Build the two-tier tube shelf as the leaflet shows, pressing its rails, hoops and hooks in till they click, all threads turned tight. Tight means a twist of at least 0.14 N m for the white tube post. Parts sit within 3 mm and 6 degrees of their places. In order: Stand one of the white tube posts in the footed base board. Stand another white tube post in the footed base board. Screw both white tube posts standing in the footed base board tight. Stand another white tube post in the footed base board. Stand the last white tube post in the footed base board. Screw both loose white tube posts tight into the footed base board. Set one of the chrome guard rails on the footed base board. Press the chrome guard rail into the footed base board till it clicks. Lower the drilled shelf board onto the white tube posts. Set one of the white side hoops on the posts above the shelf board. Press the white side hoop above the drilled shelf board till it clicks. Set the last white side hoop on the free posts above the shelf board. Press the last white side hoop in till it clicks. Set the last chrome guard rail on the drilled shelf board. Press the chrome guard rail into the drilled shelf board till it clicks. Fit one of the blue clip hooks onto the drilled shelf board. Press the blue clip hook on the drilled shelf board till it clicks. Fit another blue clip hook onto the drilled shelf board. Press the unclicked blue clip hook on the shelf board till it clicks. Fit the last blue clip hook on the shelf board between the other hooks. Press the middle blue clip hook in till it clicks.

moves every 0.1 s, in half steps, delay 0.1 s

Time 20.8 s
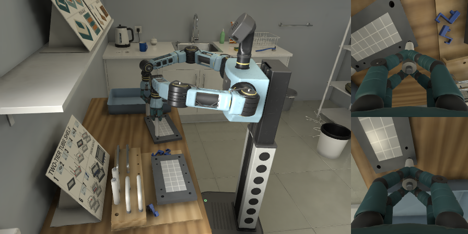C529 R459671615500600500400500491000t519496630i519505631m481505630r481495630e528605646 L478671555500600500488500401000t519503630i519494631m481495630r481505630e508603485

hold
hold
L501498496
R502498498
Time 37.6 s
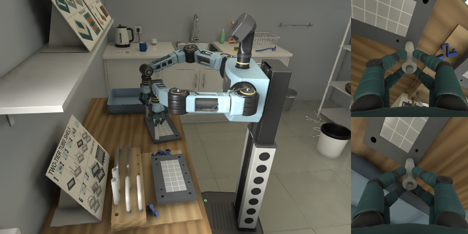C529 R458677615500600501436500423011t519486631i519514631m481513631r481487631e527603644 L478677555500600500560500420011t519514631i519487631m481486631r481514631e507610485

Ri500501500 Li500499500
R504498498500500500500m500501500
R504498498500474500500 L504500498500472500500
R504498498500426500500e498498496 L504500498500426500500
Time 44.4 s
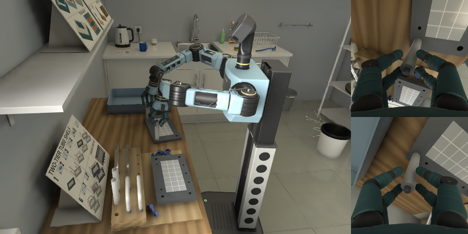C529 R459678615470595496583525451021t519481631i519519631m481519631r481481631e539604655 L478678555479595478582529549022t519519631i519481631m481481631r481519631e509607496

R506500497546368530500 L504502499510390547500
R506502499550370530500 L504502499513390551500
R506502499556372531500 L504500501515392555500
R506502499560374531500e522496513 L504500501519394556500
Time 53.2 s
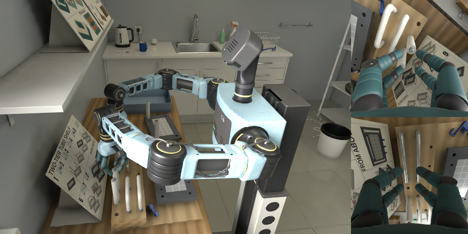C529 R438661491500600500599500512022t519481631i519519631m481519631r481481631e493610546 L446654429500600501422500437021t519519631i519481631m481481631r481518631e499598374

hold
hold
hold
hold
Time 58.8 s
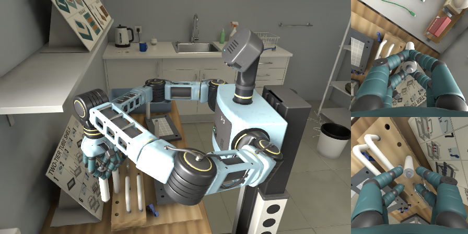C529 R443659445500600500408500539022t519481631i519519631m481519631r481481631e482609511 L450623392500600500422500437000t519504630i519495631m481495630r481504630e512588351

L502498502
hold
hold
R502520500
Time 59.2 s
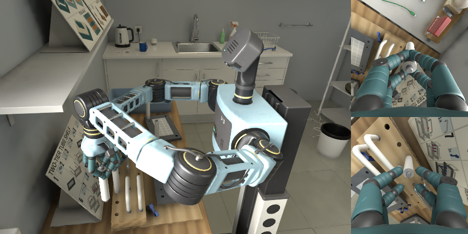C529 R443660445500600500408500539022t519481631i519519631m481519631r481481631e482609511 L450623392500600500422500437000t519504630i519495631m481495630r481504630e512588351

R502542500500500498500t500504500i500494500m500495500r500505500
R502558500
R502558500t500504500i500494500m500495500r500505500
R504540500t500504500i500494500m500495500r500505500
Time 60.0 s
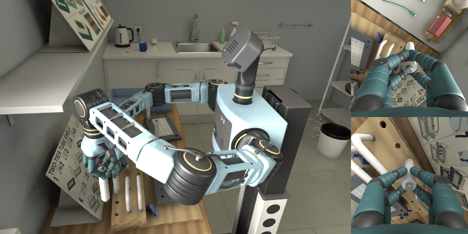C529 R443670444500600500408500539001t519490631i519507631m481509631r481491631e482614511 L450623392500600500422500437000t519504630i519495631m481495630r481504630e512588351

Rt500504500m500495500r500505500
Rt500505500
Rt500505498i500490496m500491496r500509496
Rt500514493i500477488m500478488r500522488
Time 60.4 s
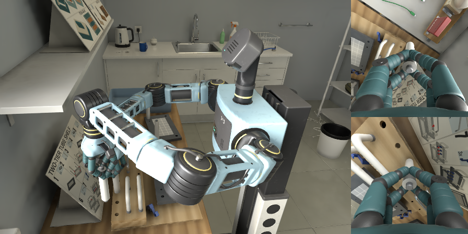C529 R443670444501600500408500539000t519493631i519506632m481507632r481493632e482614511 L450623392500600500422500437000t519504630i519495631m481495630r481504630e512588351

Rt500521487i500468477m500468478r500532478
R502486502t500521487i500468477m500468478r500532477 L502486502
R504464502 L504466502
R510436512500490502500 L516460512500496500500
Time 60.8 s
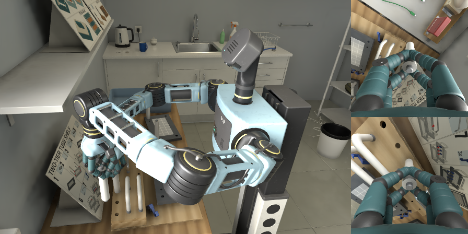C529 R443668444501600500408501539000t519495630i519504631m481505631r481495631e482613511 L450622392500600500422500437000t519504630i519495631m481495630r481504630e512587352

R521414533500470502500 L539472529500488500500
R536404561500444500500t500521487i500467475m500467476r500534475 L563508548500480500500
R550404591500416500500t500524484i500463470m500464471r500537471 L580548560500474500500
R561412612500398498500t500526482i500461466m500461467r500539467 L588580568500470500500e515518472
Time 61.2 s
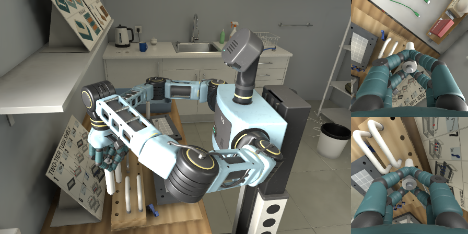C529 R448654452499600500401499515000t519495630i519504631m481505631r481495631e483607520 L457621398499600500428500430000t519504630i519495631m481495630r481504630e514587350

R567416622500388498500t499527481i500460464m500460465r500540465 L594596571500468500500
R567422620502388498500 L596602573500466498500
R563428612502394498500 L596604573502466498500
R554438593502410498500 L596604571502468498500
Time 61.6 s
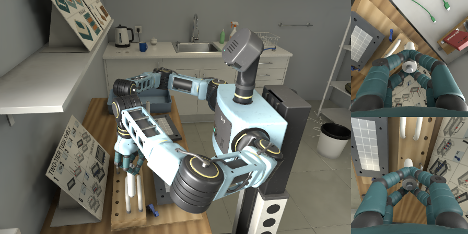C529 R458641471499600499411499455000t518495630i519504631m481504631r481495631e489604539 L472637410499600499442499418000t519504630i519495631m481495630r481504630e515590347

R542452573502430498500 L596604571502468498500
R529468549502454498500 L592600566502468498500
L586594562502470498500
R508492510502490498500 L575578554502474498500
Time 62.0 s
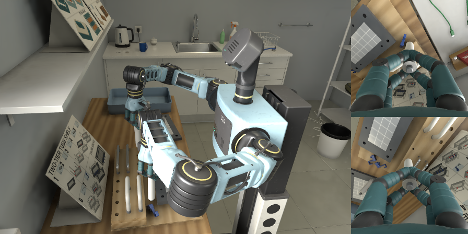C529 R463635480499600499429499430000t518495630i519504631m481504631r481495631e494603546 L485651419499600499456499410000t519504630i519495631m481495630r481504630e513593348

L559560542502482498500
L539538527502488500500
L524520515
hold
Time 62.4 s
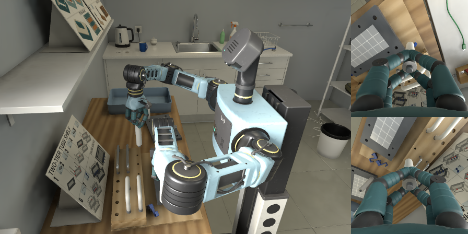C529 R463635481500600500430500428000t518495630i519504631m481504631r481495631e494602547 L494661426500600500465500406000t519504630i519495631m481495630r481504630e509596352

hold
hold
hold
hold
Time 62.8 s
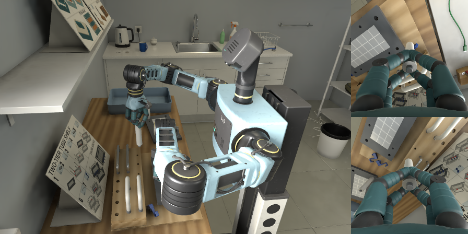C529 R463635481500600500430500428000t518495630i519504631m481504631r481495631e494602547 L494662427500600500466500406000t519504630i519495631m481495630r481504630e509597352

hold
R504498496 L502500498
hold
hold
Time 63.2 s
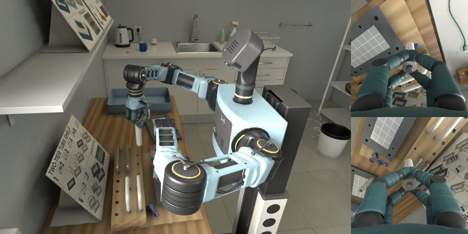C529 R463635481500600500430500428000t518495630i519504631m481504631r481495631e494602547 L494662427500600500466500406000t519504630i519495631m481495630r481504630e509597352

L502498498
hold
hold
B500498500
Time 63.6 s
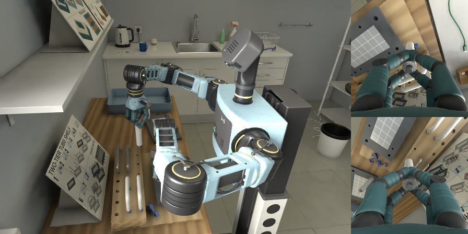C529 R463635481500600500430500428000t518495630i519504631m481504631r481495631e494602547 L494662426500600500466500406000t519504630i519495631m481495630r481504630e509597352

B499493498
B498485496
B496477494
B495469493
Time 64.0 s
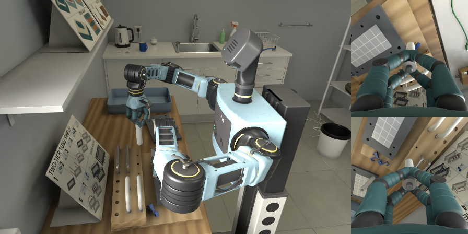C529 R464635486500600501430501429000t518495630i519504631m481504631r481495631e495602553 L494662431500600501465501406000t519504630i519495631m481495630r481504630e508597358

B494461491
B493454489
B492449487
B491444486
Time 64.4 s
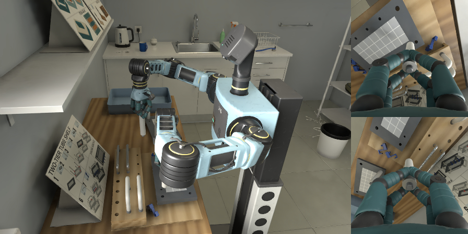C529 R466635508500600500428500431000t518495630i519504631m481504631r481495631e499602573 L494662453500600500462500407000t519504630i519495631m481495630r481504630e506597378

B491439485
B490435484
B489433484
B489431483
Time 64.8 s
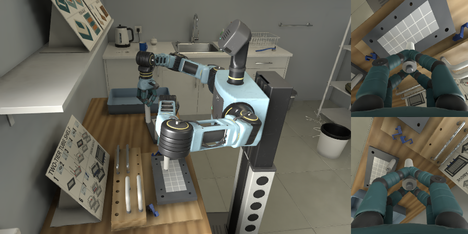C529 R469635539500600500425500434000t518495630i519504631m481504631r481495631e506602603 L495662483500600500458500409000t519504630i519495631m481495630r481504630e504597407

B489430483
B489431483
B489433484
B490435484
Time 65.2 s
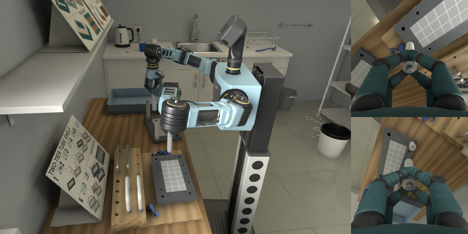C529 R474635569500600500422500438000t518495630i519504631m481504631r481495631e512602627 L498662511500600500455500411000t519504630i519495631m481495630r481504630e503597431

B490437484
B491442485
B491447487
B493453489
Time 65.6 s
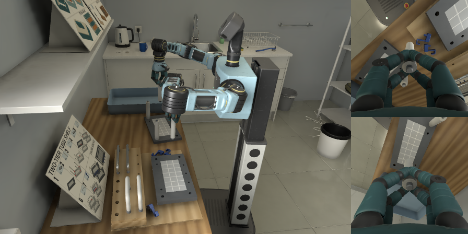C529 R481635602500600500419500441000t518495630i519504631m481504631r481495631e523602661 L502662543500600500450500413000t519504630i519495631m481495630r481504630e504597467

R501498494 L501500494 B494459491
B495466492
B496474493
B497482495
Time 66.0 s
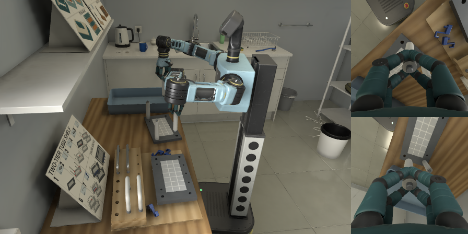C529 R485635619500600500418500443000t518495630i519504631m481504631r481495631e528602677 L505662560500600500448500414000t519504630i519495631m481495630r481504630e505597483

B499490498
hold
hold
hold
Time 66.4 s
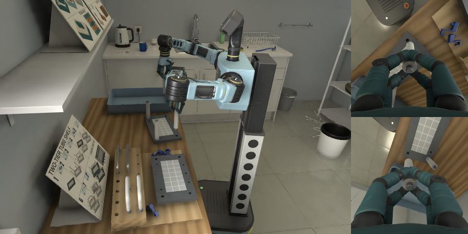C529 R486635621500600500417500444000t518495630i519504631m481504631r481495631e529602680 L505662562500600500448500415000t519504630i519495631m481495630r481504630e505597486

hold
hold
R505520503
R505544505
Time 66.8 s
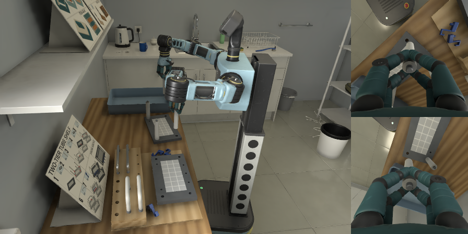C529 R486635622500600500417500444000t518495630i519504631m481504631r481495631e530603680 L505662562500600500448500415000t519504630i519495631m481495630r481504630e505597486

R507580507500502500500
R510602510
R512614512
R510614512
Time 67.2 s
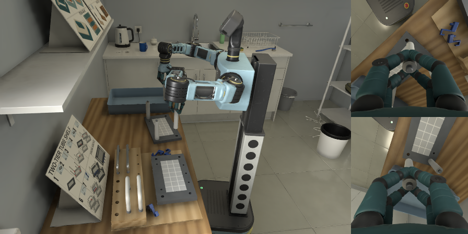C529 R487648623500600500417500444000t518495630i519504631m481504631r481495631e531607682 L505662562500600500448500415000t519504630i519495631m481495630r481504630e505597486

R508602509
R507590503
R504572501
R504558499
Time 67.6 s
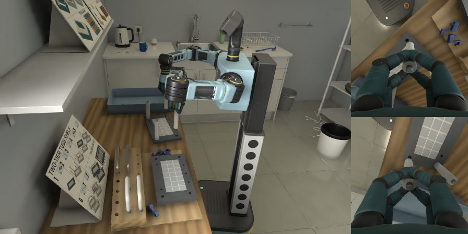C529 R488666624500600500417500444000t518495630i519504631m481504631r481495631e535615684 L505662562500600500448500415000t519504630i519495631m481495630r481504630e505597486

R502536500
hold
R502504500
hold
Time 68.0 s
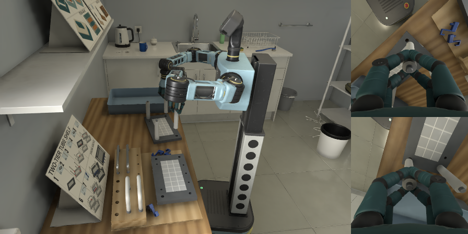C529 R488671624500600500417500444000t518495630i519504631m481504631r481495631e535616684 L505662562500600500448500415000t519504630i519495631m481495630r481504630e505597486

hold
R502508498498500502500 L502514502
R501518496497498505500 L505530505500502498500
R501518496t500526482 L505546507
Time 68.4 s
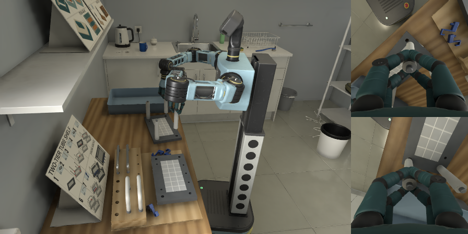C529 R488672624500600500417500444000t518495630i519504631m481504631r481495631e535617685 L505663562500600500448500415000t519504630i519495631m481495630r481504630e505597486

L506550509502504498500
L505548507502504498500
L505540507
L505526503
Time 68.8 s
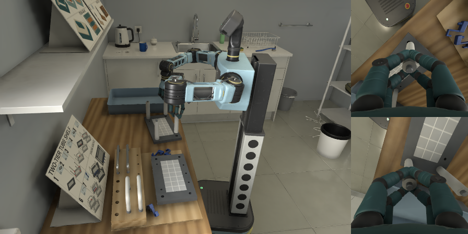C529 R487674624498600499417498444000t519495630i519504631m481504631r481495631e536617685 L506672564502600501446501416000t519504630i519495631m481495630r481504630e503602489

hold
hold
hold
hold
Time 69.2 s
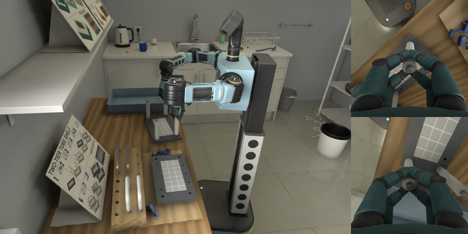C529 R487674624498600498417498444000t519495630i519504631m481504631r481495631e536617685 L506674564502600501446502416000t519504630i519495631m481495630r481504630e503603489

R502502500 L502500500
L502502500
R502504500 L502504500
R502506500 L502506500
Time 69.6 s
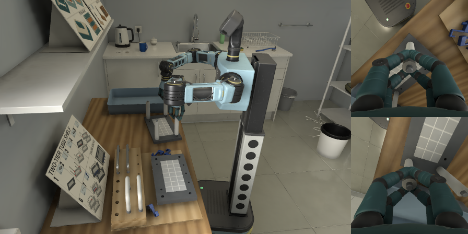C529 R487674624498600498417498444000t519495630i519504631m481504631r481495631e536618685 L506674564502600501446502416000t519504630i519495631m481495630r481504630e503603489

R502508498 L502508500
R502508498 L504508497
R502506498 L504506497
hold
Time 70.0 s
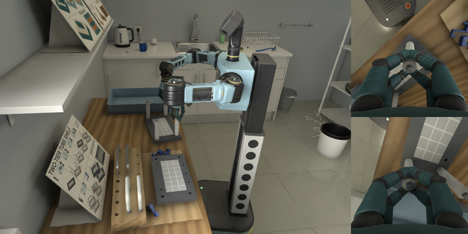C529 R488675624498600498417498444000t519495630i519504631m481504631r481495631e536618685 L506675564502600501446502416000t519504630i519495631m481495630r481504630e503604489

hold
R502500500502548498500 L502500502500548502500
R502500500503596495500e491498494 L502500502499594504500
R502498500501634496500 L502500502499634504500
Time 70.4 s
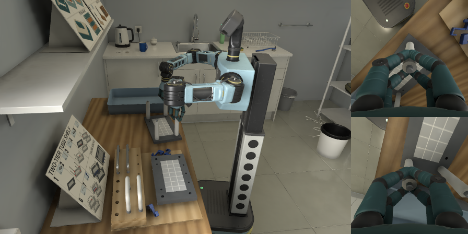C529 R488676624499600499408499461000t519495630i519504631m481504631r481495631e535618684 L506675564501600501430501428000t519504630i519495631m481495630r481504630e503604490

R502500500502646498500 L502500502499646504500e497492509
R502500500500650500500 L502500502500650502500
R502500500500652500500 L502500502500650500500
R502500500500652502500 L502502500500650500500
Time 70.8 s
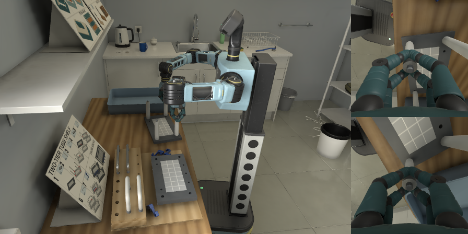C529 R488676624500600500409500542000t519495630i519504631m481504631r481495631e535618684 L507675564500600500400500503000t519504630i519495631m481495630r481504630e502603490

R502500500500650502500 L502500500500650500500
R502500500500650502500 L500500502500650500500
R502500500500652500500 L500500502500650500500e500492502
R502500500500652500500e498506498 L500500502500650500500
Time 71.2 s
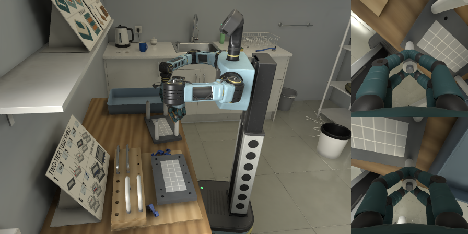C529 R488676624500600500472500596000t519495630i519504631m481504631r481495631e535620684 L507676564500600500436500577000t519504630i519495631m481495630r481504630e502603490

R502500500500652500500 L502500502500650500500
R502500500500650500500 L502500502500650500500
R502500500500650502500 L502500500500652500500
R502500500500650502500 L502500500500652500500
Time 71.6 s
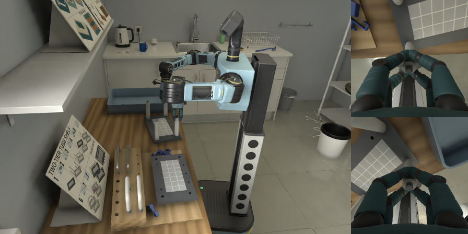C529 R488676624500600500554500584000t519495630i519504631m481504631r481495631e535621684 L506676565500600500515500599000t519504630i519495631m481495630r481504630e502602491

R502500500500652500500 L502500500500650500500
R502500500500652500500 L502500500500650500500e500496500
R502500500500652500500 L502500500500650500500
R502500500500650500500 L502500500500650500500
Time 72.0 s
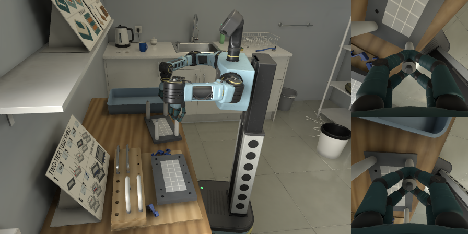C529 R488676624500600500599500515000t519495630i519504631m481504631r481495631e536623684 L507676564500600500584500554000t519504630i519495631m481495630r481504630e502601491

R502500500500650500500 L502500502500650500500
R502500500500652500500 L502500502500650500500
R502500500500652500500 L502500502500650500500e500494500
R502500500500652502500e500506498 L502500502500652500500
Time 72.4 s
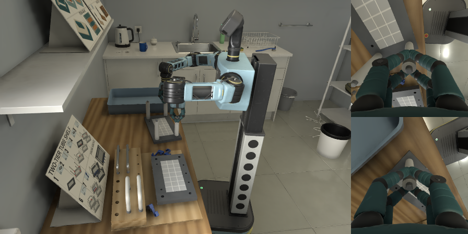C529 R488676624500600500577500436000t519495630i519504631m481504631r481495631e536625683 L507676564500600500596500473000t519504630i519495631m481495630r481504630e502601491

R502500502500650502500m500461466 L502500502500652500500i500540465m500537468
R502500502500650500500t500519488i500469476m500470477r500531477 L502500502500652500500t499481488i500532476m500529478r500471478
R502500500500644500500t500503497i500490492m500491493r500510493 L502500502500642500500t499497497i500510493m500509494r500491494
R502500500500604500500t500492501i500508499m500508500r500493500 L502500502500602500500t500509501i500493499m500492500r500508500
